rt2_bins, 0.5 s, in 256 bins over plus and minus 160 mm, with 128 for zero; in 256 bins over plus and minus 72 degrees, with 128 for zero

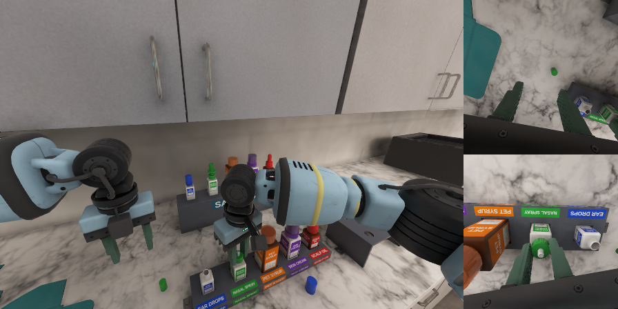R 483 -17 94, 0 0 -100, -59 81 0, 26. L 445 215 163, 1 0 -100, 49 -87 0, 52. Base. Camera 198 0 473, 94 0 -34, 0 -100 0

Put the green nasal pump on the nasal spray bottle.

0 129 129 128 127 128 28 207 128 128 128 128 128 128 135 128 128 128
